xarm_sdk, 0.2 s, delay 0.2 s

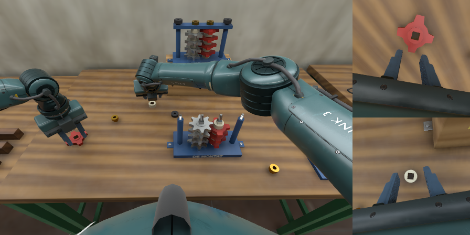R 646 83 59, 56 8 -82, 14 -99 0, 47. L 450 317 45, 3 3 -100, 68 -73 0, 34. Base. Camera 110 -1 483, 70 -1 -72, -2 -100 0
right.set_servo_cartesian([645.8, 83.3, 59.5, 179.8, -34.6, 8.2])
right.set_gripper_position(361)
left.set_servo_cartesian([450.1, 316.7, 45.1, -179.8, -2.3, 42.8])
left.set_gripper_position(265)
base.move(0.0, 0.0, 0.0)

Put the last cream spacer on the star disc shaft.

right.set_servo_cartesian([650.9, 89.6, 45.9, 179.7, -35.1, 8.6])
left.set_servo_cartesian([450.7, 317.5, 43.5, -179.8, -2.6, 42.8])
base.move(-0.2, 0.1, 0.0)
